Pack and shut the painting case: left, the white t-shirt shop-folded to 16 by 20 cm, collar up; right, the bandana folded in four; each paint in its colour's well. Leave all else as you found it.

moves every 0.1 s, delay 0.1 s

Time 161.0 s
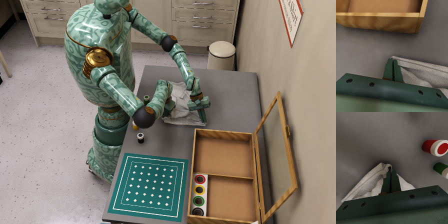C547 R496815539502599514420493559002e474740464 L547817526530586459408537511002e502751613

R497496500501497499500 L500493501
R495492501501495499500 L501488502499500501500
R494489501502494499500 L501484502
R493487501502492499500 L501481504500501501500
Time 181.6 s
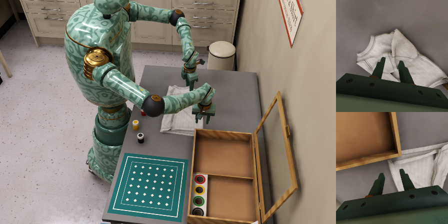C547 R543805516500600507401499512042e484731472 L530803578503600502536501407035e513732646

R501514498498500501500 L511509492499508501500
R500514499498500501500 L509510493499508501500
R499514499 L507512495499508501500
R500514500 L505514496500507501500
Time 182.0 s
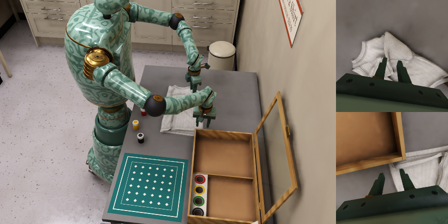C547 R544811515498600504401498512042e486734475 L535807575501600500525500403028e512735642

R500514500 L504518497500506500500
R499513499 L503522497500505500497
R499510500 L502520499500503500497
R500507500 L500514500500502499500
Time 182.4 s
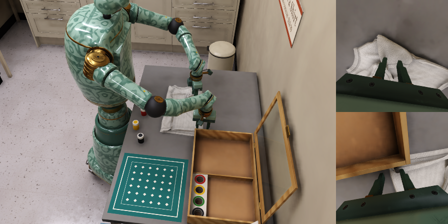C547 R544817515498600504401498512042e485738477 L537815573499600500516500401026e511741638

R500503500 L499507500
hold
hold
hold
hold
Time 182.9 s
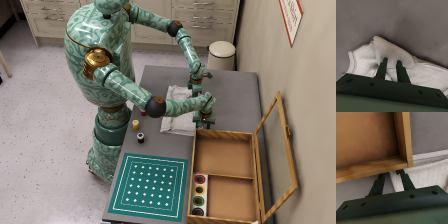C547 R544819515498600504401498512042e485739478 L537819573500600500514500401025e510743637

R499500500 L500500500
R499501500 L500501500
R500502500 L499502500
R500502501
L500501500
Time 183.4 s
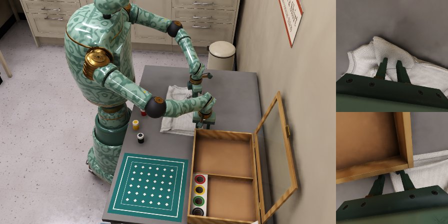C547 R544820515498600504401498512042e485739478 L537820573500600500514500401025e510743637

R499501500 L500502500
R499502500 L499502500
R500502500 L499502500
R500502500
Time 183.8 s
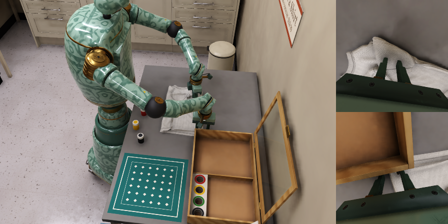C547 R544821515498600504401498512042e485740478 L537820573500600500514500401025e509744637

L500502500
R499501500
hold
hold
R499501500500500500493 L499500500500500500495
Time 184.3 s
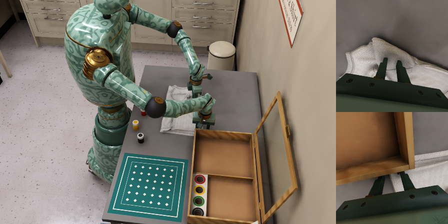C547 R544821515498600504401498512042e485740479 L537821573500600500514500401025e509744636

R498501500 L499501500
R497501500500500500493 L500501501500500500496
R496501500 L500501500
R495501500500500500493 L500501500500500500496
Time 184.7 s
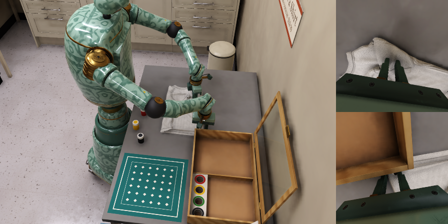C547 R543821515498600504401498512028e485740478 L537821573500600500514500401017e509744636

R495501501
R495502501500500500492 L500502500500500500496
R495502500
R495502500500500500495 L499501500500500500497
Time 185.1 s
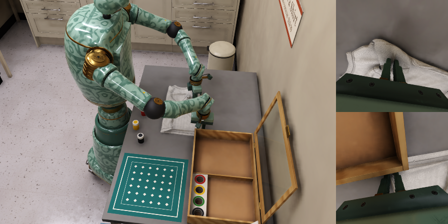C547 R542821515498600504401498512013e484740477 L537821573500600500514500401009e509744636

R495502500
R495502500500500500495
R495502500
hold
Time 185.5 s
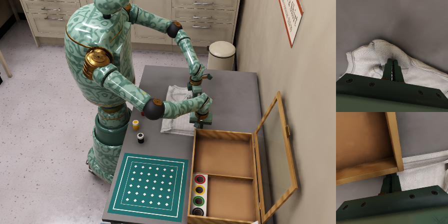C547 R540821515499600504401498512003e484740476 L537821573500600500514500401004e509744636

R498502500
hold
hold
R498499500 L499500501
R496496500 L498497501
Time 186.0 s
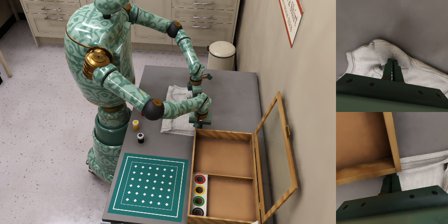C547 R540821515499600504401498512003e483740475 L537821573500600500514500401004e509744636

R494490501500500499500 L495493501500501501500
R492485501 L493489501500502500500
R489484501500500499500 L490486501500502500500
R487485502501500499500 L488486502500502500500
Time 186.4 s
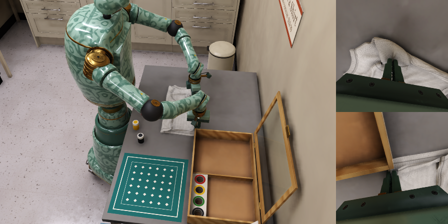C547 R537816516500600504401500512003e482738472 L535818573500600500512500401004e510743638

R485487503501500499500 L487488502500502500500
R484488502500500499500 L486489502500502500500
R483491502500500498500 L485490503500502501500
R482495502 L484492503500502501500
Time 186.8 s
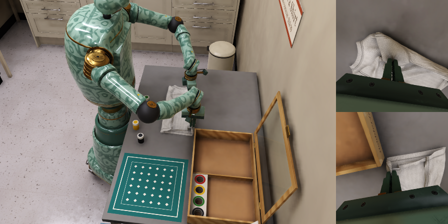C547 R531811516503600504401502512003e479734466 L529812574500600500509500400004e511740642

R482498502501500499500 L484494502500503500500
R483501502 L485496502
R484504503500500499500 L486499502500502500500
R486507502500500498500 L487501502500502501500
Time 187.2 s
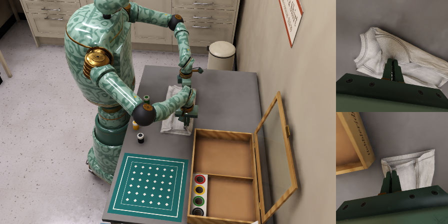C547 R523811517505600505401504512003e475734462 L523810575500600500506500400004e511738645

R489509502 L489503502500502501500
R491510501501500499500 L492505501500502500500
R494509500 L495505501
R497506500500500499500 L497504501500501500500
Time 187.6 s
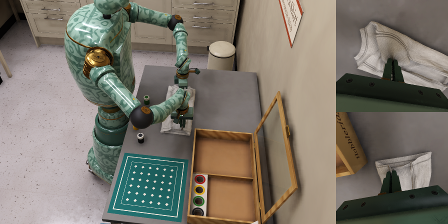C547 R519815518507600506401506512003e472736460 L519812576500600500503500400004e511739646

hold
R499501501
hold
R500500500
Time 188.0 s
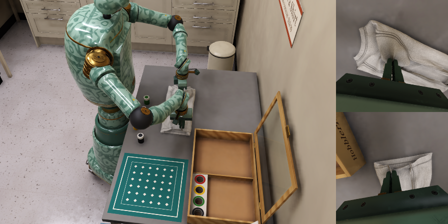C547 R518816518507600506401506512003e472737460 L518813576500600500502500400004e510740646

L500499500
L501497500
L503494500
L506492499
L507491499501501500500
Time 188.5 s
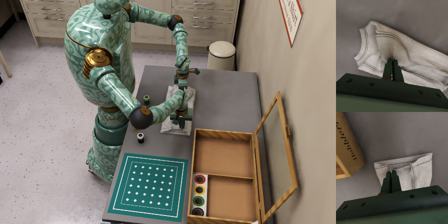C547 R518816518507600506401506512003e472737460 L519812576500600499502499400004e511739646

L507490499
L507489499
L506491499
L505494499
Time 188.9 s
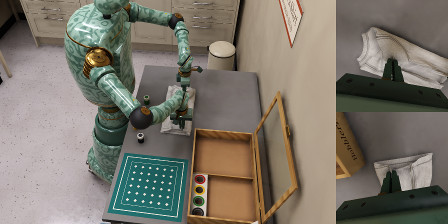C547 R518816518507600506401506512003e472737460 L522808576499600500501500400004e512737646

L502496499
L500498500
hold
hold
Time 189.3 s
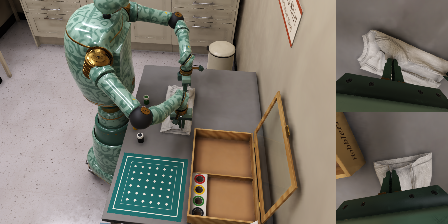C547 R518816518507600506401506512003e472737460 L523806575500600500501500400004e512735645

hold
L504497499
L508494499
L511493498500499499500
L514493497
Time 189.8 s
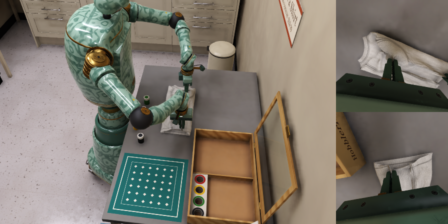C547 R518816518507600506401506512003e472737460 L525805575500600500501500400004e512735645

L515494497
L516496497
L514497497
L510498498
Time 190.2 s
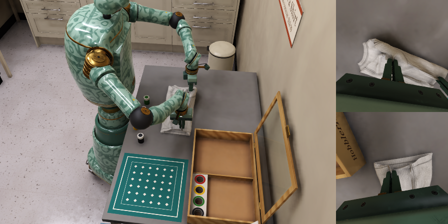C547 R518816518507600506401506512003e472737460 L532803574500600500502500400004e513733642

L506499499
L502499500
hold
hold
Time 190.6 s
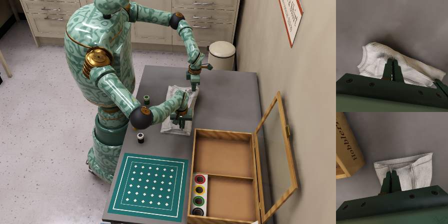C547 R518816518507600506401506512003e472737460 L535802573500600500502500400004e513733641

hold
L496500501
R499500500500500499500 L491500502
L486500503
R498501500500500499500 L483500503
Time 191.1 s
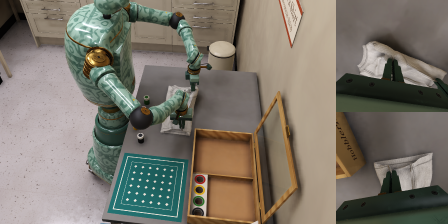C547 R518816518508600506401507512003e471737460 L533802573500600500502500400004e513733642

L481501503499501500500
R499501500500500499500 L482503504
R499501500 L482507504
R499501500499500499500 L483511503
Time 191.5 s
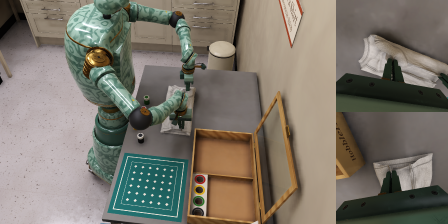C547 R518817518509599506401508512003e471737460 L526803575501600499501499400004e512734645

R499501500 L485513503
R499501501500500499500 L487515502
R498501501500500498500 L489516501500500499500
L491516501500500498500
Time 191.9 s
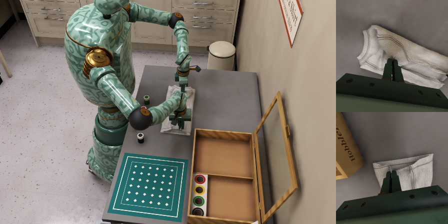C547 R518817518510599505401509512003e471738460 L519809576501600499501499400004e511737647

L494513501500500498500
R499500500 L497509500500500498500
L498505500
hold
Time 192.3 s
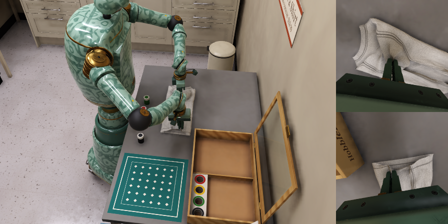C547 R517818518511599505401510512003e470738460 L517815576503600500502500400004e510741647

R500500500
hold
hold
R498500500500500498510 L500499500500500500508
R496500500500500496513 L500500500500500500516
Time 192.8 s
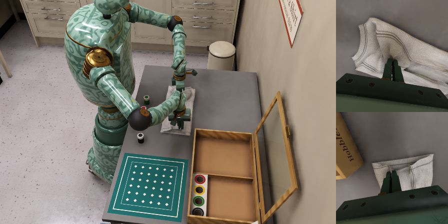C547 R517818518511599505401510512003e470738460 L516815576504600500501499400004e510741647

R494499501 L499500500
R494497501500500499504 L498498500500500500503
R494493501 L498493500
R493487501500499500504 L498488500500500500503
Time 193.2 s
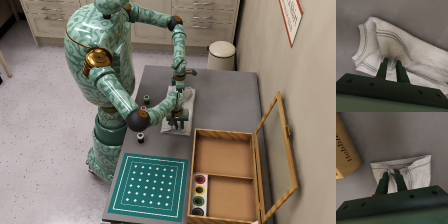C547 R515817518515599505402514512020e468738458 L516815576504600500501499400023e510741647

R496482500500497501500 L498484498501501498500
R499479499499494501500 L497481494501503496500
R502484499499489501500 L494484487500504497500
R504492499499484501500 L491490481500504498500
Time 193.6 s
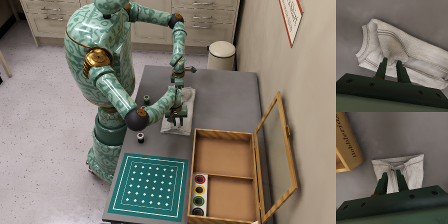C547 R514810518514599505401514507024e468735456 L515808575507600500499500400026e511737646

R505495498499482500500 L491493478500504498500
R505496498498482500504 L491494477499504498504
R505496499498481500500 L490494477499504497500
R505496499499481500500 L490494478500503497500
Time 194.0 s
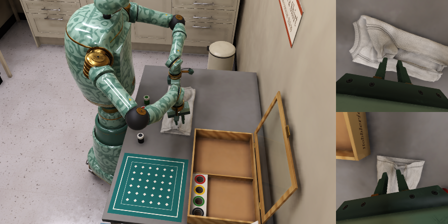C547 R516808517512599506403513481028e469733456 L512805566510600499493500400030e513735637

R505496498499482500500 L491495478500503498500
R505497498498482500503 L491496477499504498500
R505497499498482500500e504496502 L490497478499504498500
R505497499499482500500e504496502 L490497478499504498503
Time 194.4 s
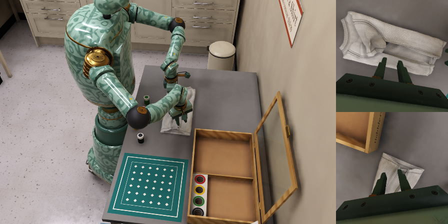C547 R518806517510599506412512454031e470732457 L508803556513599498488500401030e512734627

R505498499499482499500 L491498478499504498500
R504499498498482499500 L491499478500503498500
R504499498498482500500 L490501478500503497500e493505478
R505499499499482500504 L490501478499504497503
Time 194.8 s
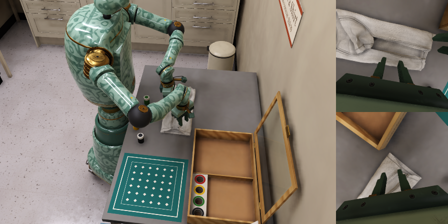C547 R520806516508599506428510432031e471731458 L504802547516599497483500402033e510734618

R505500499499482500500 L490502478499504498500
R505501499498482500500 L491503478499504498500
R505501498498482500500 L490504478499503498500
R504501498499482500500 L491505478500503498500
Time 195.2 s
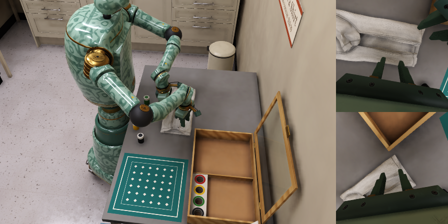C547 R523806516506600506449508414035e472732459 L499803537519598495477500403036e507736608

R504501499499483500500 L491505480500504498500
R504502499498485499503 L491505482499503498503
R504502499498486499500 L493505484499503498500
R503501499499488500500 L494505485499503498500
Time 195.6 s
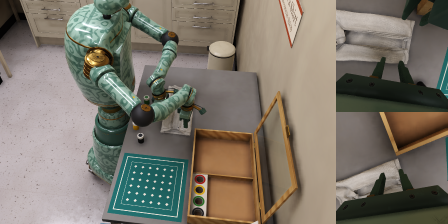C547 R525807515505600504473506404038e474733460 L496806528522597494472500404039e502738600

R502501499499489500500 L494504486499502498500
R502501499499490500500 L494503488500502498500
R502501500500492500500 L495503490500502499500
R502501500500494500503 L497503492
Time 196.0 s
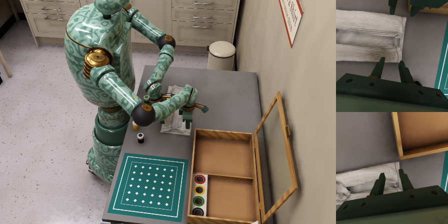C547 R526807514504600503490504401038e474733461 L493808522524597493469501405039e498740594

R501500500499495500500 L497502494
R501500500499496500500 L498501496500501499500
hold
L499500499
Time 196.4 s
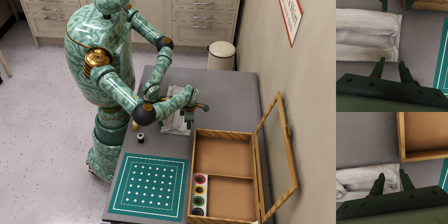C547 R527808514504600503498503400041e475734462 L492809519525597492467501405039e496741592

hold
hold
R499501498 L499499500499502500500
R499503496500500500497 L498500499499504500500
